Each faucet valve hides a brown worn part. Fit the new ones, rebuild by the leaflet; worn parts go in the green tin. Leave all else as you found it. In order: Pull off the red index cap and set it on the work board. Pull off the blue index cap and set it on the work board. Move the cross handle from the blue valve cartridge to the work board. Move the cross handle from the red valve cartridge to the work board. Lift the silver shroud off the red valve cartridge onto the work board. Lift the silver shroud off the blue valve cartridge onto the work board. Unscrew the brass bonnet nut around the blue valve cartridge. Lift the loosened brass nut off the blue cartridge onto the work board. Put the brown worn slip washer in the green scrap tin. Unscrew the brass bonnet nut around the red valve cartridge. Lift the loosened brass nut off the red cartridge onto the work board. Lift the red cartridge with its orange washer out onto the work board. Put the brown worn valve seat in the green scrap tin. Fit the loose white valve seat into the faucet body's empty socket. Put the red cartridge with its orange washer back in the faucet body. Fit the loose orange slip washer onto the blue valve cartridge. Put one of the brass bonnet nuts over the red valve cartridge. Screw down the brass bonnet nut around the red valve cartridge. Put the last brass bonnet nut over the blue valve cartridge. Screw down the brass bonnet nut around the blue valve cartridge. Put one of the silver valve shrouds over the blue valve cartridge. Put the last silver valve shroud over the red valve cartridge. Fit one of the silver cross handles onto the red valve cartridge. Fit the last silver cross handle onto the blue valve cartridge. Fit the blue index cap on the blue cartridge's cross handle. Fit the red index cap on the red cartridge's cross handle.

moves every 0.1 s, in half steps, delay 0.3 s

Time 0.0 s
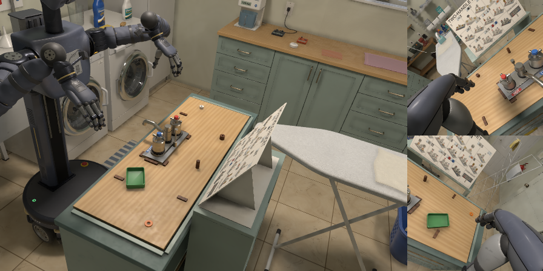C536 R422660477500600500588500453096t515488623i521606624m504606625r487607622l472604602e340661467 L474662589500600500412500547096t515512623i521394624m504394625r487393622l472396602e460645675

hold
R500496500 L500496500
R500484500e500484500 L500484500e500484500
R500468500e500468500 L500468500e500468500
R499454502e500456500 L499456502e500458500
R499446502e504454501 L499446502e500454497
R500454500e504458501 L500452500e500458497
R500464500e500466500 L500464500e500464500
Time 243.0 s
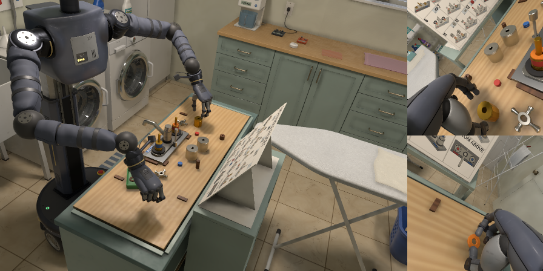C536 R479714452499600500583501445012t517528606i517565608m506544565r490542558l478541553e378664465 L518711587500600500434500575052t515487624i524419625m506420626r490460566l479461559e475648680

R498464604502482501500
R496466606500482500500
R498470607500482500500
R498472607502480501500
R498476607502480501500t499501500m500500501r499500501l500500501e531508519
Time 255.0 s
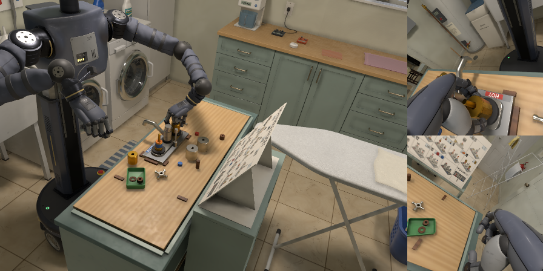C536 R433665460500600500588500453021t516522607i517571608m506544574r490540566l478538559e337643454 L492712556500600500590500543038t515481624i524427625m506428626r490457556l478458550e491655637

L498498499498410499500r500500505l501501503
L498496499497414500500t500499500r500501503e484500543
L497498500497418500500r500500502l500500502e477534530
L497500500500414500500r500500502e469566517
L500502500500408500500r500500502
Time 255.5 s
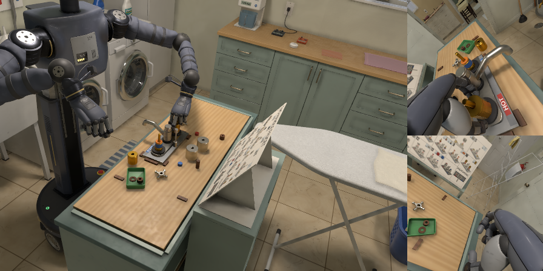C536 R433665461500600500588500453021t516522607i517571608m506544574r490540566l478538559e337643454 L492712557500600502524498597046t515484624i524424625m506423626r490459562l478460556e488652656

L501500498501402498500r500500502l500500502e483560477
L501498498500400497500
L501500498501398498500r500501501
L501500498501400498500t500497500i500503500m500503500l501501501
L500500500501426498500t500495500i500505500m500506500
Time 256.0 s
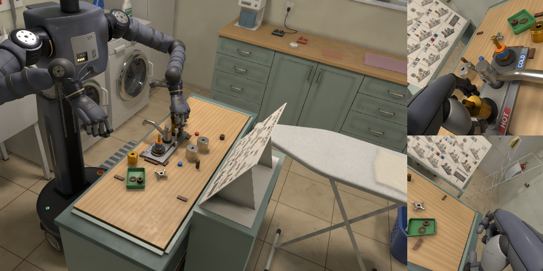C536 R433664461500600500588500453021t516522607i517571608m506544574r490540566l478538559e337643454 L492712557499600500439499579045t515483624i524424625m506423626r490459565l478460558e481668656

L499500502503458500500t500495500i500505500
L499500502503482500500t500499500i500505500m500506500
Lt500498500i500501500m500502500
Lt501490498i499505499m500505498r500500499l500499499
Lt502481496i499508498m500508497r500500497l501500497
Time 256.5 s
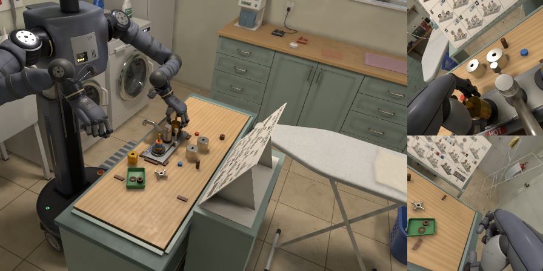C536 R433665460500600500588500453021t516522607i517571608m506544574r490540566l478538559e337643454 L492712556500600500404500527037t514480624i524428626m506428626r490460566l479461560e479677643

Lt503478494i499510497m500510496l501500497
Lt503479495r500500497l501500497
L500500500500516500500t503478494i499511497m500511496r500500497l501500497e506486515
L500500500500558500500t503479495
L500500500502592501500r500500497l500500498
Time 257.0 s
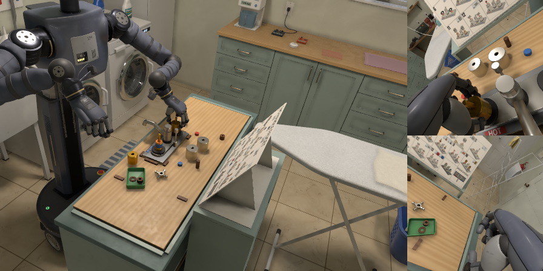C536 R433665461500600500588500453021t516522607i517571608m506544574r490540566l478538559e337643454 L492712557500600500404500526033t514478624i524430625m506430625r490460563l479461557e479677642

L500500500499608502500
L498500499499606502500r500499497l500499498e511438561
L497500500499596502500
L497500500499588502500
L499500502499584502500r500499498l500499499
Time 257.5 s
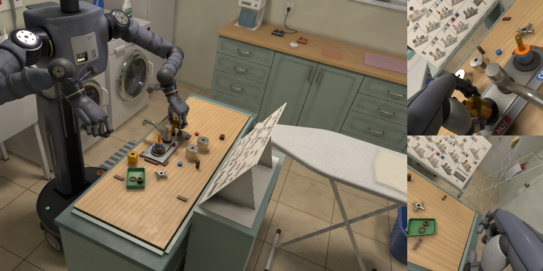C536 R433664461500600500588500453021t516522607i517571608m506544574r490540566l478538559e337643454 L492712557500600501441499581033t515478624i524430625m507430625r490460559l479461554e482665658

L500500500499584502500
L500500500499586502500
L499500502499592502500t501478494m499510497r499499499l500499499
L499500502500598500500
L500500500500604500500
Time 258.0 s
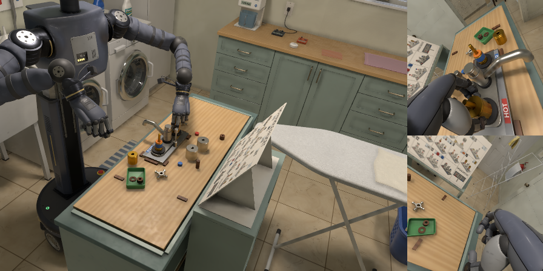C536 R433665461500600500588500453021t516522607i517571608m506544574r490540566l478538559e337643454 L492712556500600501516499599033t516478624i524430625m507430625r490459557l479459551e485658656

L500498500500604500500t501483496i499509498m500509497r500499500e519498411
L500498500499572502500t500494499i500504499m500503499
Lt500501500i500499500m500499500r500501500
L499498502501472498500t499502500i500498500m500498500r500501500
L499500502501426498500t499503500i500497500m500497500
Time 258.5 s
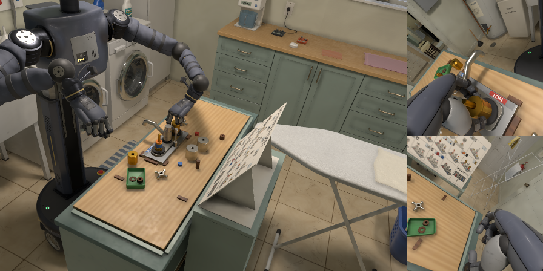C536 R433665460500600500588500453021t516522607i517571608m506544574r490540566l478538559e337643454 L492712556500600500587500550033t516478624i524429625m506430625r490458556l478458551e489659638

L500500503500402500500t500503500i500496500m500496500e484494586
L500500503498396499500i500498500
L499500502498400499500i500499500m500497500r500500502l500501501
L497500498498406499500i500499500l500501503e482500552
L497500498498410499500r500501506l500501503e474534533
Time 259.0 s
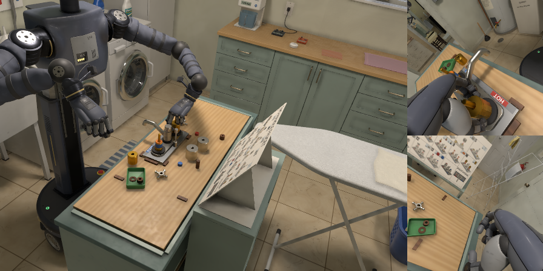C536 R433664461500600500588500453021t516522607i517571608m506544574r490540566l478538559e337643454 L493712557500600501555499584042t515482624i524425625m506426625r490459556l478458551e487658652

L497498498498410499500r500501504l501502506e462570516
L500498500498404499500l500501504e457584497
L502498501498400499500r500500502l500500503
L500500500500396500500r500500502l500500502
L501500498501396498500r500500502l501501502
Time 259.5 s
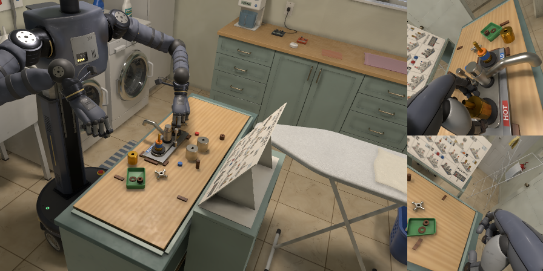C536 R433664461500600500588500453021t516522607i517571608m506544574r490540566l478538559e337643454 L492712556500600501473499596045t515483624i524424625m506423625r490460561l478461556e479669659

L500500497501412498500t500495500i499505500m501505500r500500503l501501502
L498500499501444498500
L499500502501472498500t500495500m500505500r500500502
Lt500501500i500504500m500505500
Li500504500m500501500
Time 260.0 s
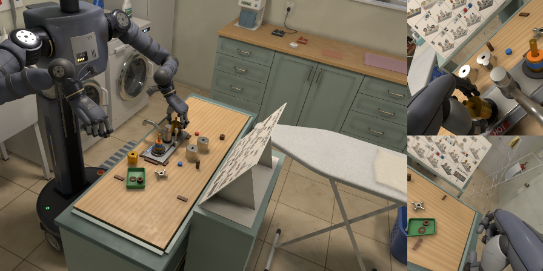C536 R433665460500600500588500453021t516522607i517571608m506544574r490540566l478538559e337643454 L492712556500600499410500543040t515481624i524426625m506426625r490460565l479461559e474682646

Lt500496499i500501500m500502499
Lt500487498i499504499m500505498r500500498l500499498
L499500502502518501500t501480496i499507498m499509497r500500497l501500497
L500500500502554501500t501478495i499510498m499510497l501500497
L500500500500584500500i499511498m499512497r500500497l501500497
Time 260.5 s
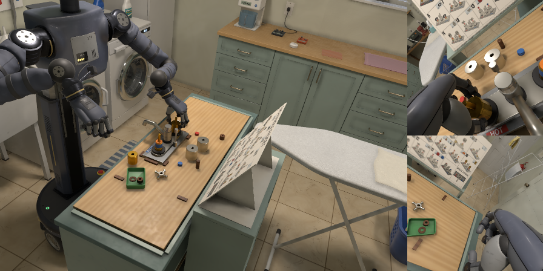C536 R433665461500600500588500453021t516522607i517571608m506544574r490540566l478538559e337643454 L492712556500600500407500536036t515480624i524429625m507429625r490460566l479461560e474683644

L502500501499594502500r500500497
L502500501499596502500l500500498
L499500502499596502500r500500497l500500498
L500500503499594502500
L502500501499594502500r500499497l500499498
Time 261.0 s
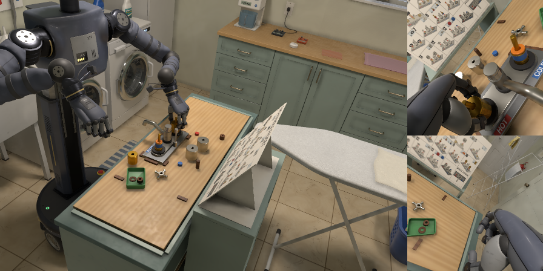C536 R433664461500600500588500453021t516522607i517571608m506544574r490540566l478538559e337643454 L492712556500600501436499577033t516478624i523430625m505430625r490460562l479461555e476675655

L502500501499594502500
L502500501499594502500
L502500501499594502500t499479494r499499499l500499499
L500500500499596502500
L500500500500584500500t499487497i499506498m500506498r500499499
